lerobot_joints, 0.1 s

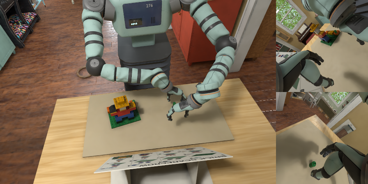R joints 64 17 -81 87 69 -50 22, 376 126 835, 0 -1 -100, 21 98 -1, 52, tips 12 7 104, 18 71 105, 4 72 105. L joints 56 37 -50 73 115 -79 -35, 517 101 895, 0 0 -100, 1 100 0, 56, tips 13 -5 104, 18 -74 106, 3 -73 105. Torso joints 301. Base. Camera 965 -72 1594, -67 0 -75, 9 99 -8
{"right_j1.pos": 63.7, "right_j2.pos": 16.8, "right_j3.pos": -80.6, "right_j4.pos": 87.0, "right_j5.pos": 68.7, "right_j6.pos": -50.4, "right_j7.pos": 22.1, "right_grip.pos": 65, "right_thumb_x.pos": 12.4, "right_thumb_y.pos": 6.8, "right_thumb_z.pos": 104.0, "right_index_x.pos": 17.7, "right_index_y.pos": 71.4, "right_index_z.pos": 105.4, "right_middle_x.pos": 3.8, "right_middle_y.pos": 72.2, "right_middle_z.pos": 105.1, "left_j1.pos": 56.0, "left_j2.pos": 36.8, "left_j3.pos": -50.1, "left_j4.pos": 73.3, "left_j5.pos": 114.8, "left_j6.pos": -78.8, "left_j7.pos": -35.5, "left_grip.pos": 70, "left_thumb_x.pos": 12.8, "left_thumb_y.pos": -4.6, "left_thumb_z.pos": 104.4, "left_index_x.pos": 18.0, "left_index_y.pos": -73.5, "left_index_z.pos": 105.7, "left_middle_x.pos": 2.9, "left_middle_y.pos": -73.3, "left_middle_z.pos": 104.9, "t1.pos": 301.0, "forward.pos": 0.0, "left.pos": 0.0, "turn_left.pos": 0.0}

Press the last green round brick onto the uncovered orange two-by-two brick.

{"right_j1.pos": 63.7, "right_j2.pos": 16.9, "right_j3.pos": -80.6, "right_j4.pos": 87.0, "right_j5.pos": 68.8, "right_j6.pos": -50.4, "right_j7.pos": 21.9, "right_grip.pos": 65, "right_thumb_x.pos": 12.5, "right_thumb_y.pos": 6.5, "right_thumb_z.pos": 104.0, "right_index_x.pos": 17.7, "right_index_y.pos": 71.6, "right_index_z.pos": 105.4, "right_middle_x.pos": 3.9, "right_middle_y.pos": 72.4, "right_middle_z.pos": 105.1, "left_j1.pos": 56.1, "left_j2.pos": 36.7, "left_j3.pos": -50.2, "left_j4.pos": 73.2, "left_j5.pos": 114.8, "left_j6.pos": -78.8, "left_j7.pos": -35.4, "left_grip.pos": 70, "left_thumb_x.pos": 12.6, "left_thumb_y.pos": -4.5, "left_thumb_z.pos": 104.3, "left_index_x.pos": 17.9, "left_index_y.pos": -73.8, "left_index_z.pos": 105.7, "left_middle_x.pos": 2.9, "left_middle_y.pos": -73.4, "left_middle_z.pos": 104.9, "t1.pos": 301.0, "forward.pos": 0.1, "left.pos": -0.1, "turn_left.pos": 0.0}
